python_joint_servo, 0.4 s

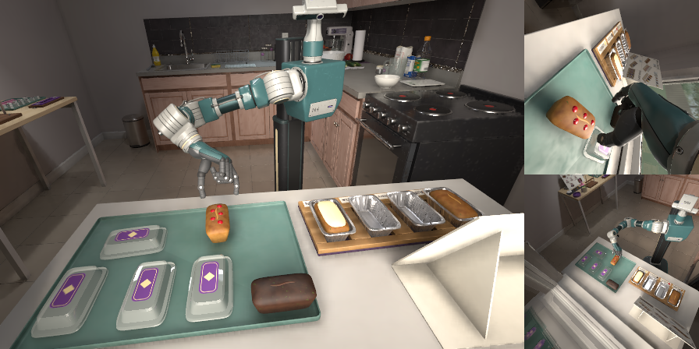R joints 120 122 -104 102 114 -73 -97, 335 -530 130, 49 -20 -85, 41 91 2, 49, tips 15 3 124, 14 90 125, 6 44 74, -10 40 66, -21 39 59. Torso joints 596. Base. Camera 922 -718 516, -77 42 -49, 50 87 -4
arm.servo_j([2.096, 2.123, -1.812, 1.780, 1.993, -1.280, -1.689])
arm.gripper.move(0.049)
arm.move_thumb(0.015, 0.003, 0.124)
arm.move_index(0.014, 0.090, 0.125)
arm.move_middle(0.006, 0.044, 0.074)
arm.move_ring(-0.010, 0.040, 0.066)
arm.move_little(-0.021, 0.039, 0.059)
torso.move(0.596)
base.move(0.000, 0.000, 0.000)

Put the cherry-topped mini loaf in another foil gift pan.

arm.servo_j([2.107, 2.144, -1.879, 1.747, 1.986, -1.254, -1.757])
arm.move_index(0.014, 0.091, 0.125)
arm.move_ring(-0.010, 0.040, 0.065)
torso.move(0.594)
